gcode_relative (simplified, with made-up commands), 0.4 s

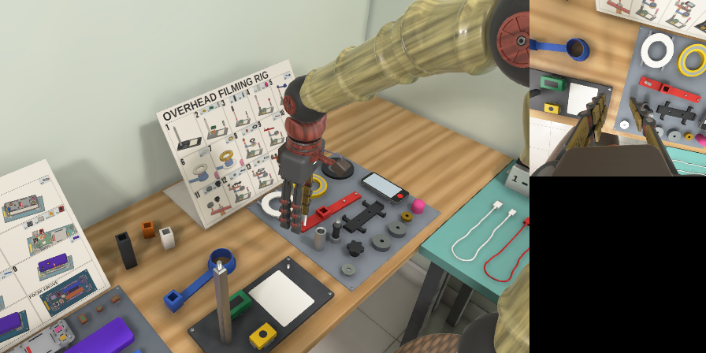R 485 -65 129, 0 1 -100, 27 -96 -1, 47. Base. Camera 32 440 795, 57 -52 -64, -67 -74 0

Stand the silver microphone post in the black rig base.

G91 G1 X-20.2 Y-46.9 Z-19.0 A-0.4 B0.1 C15.1 S47.2
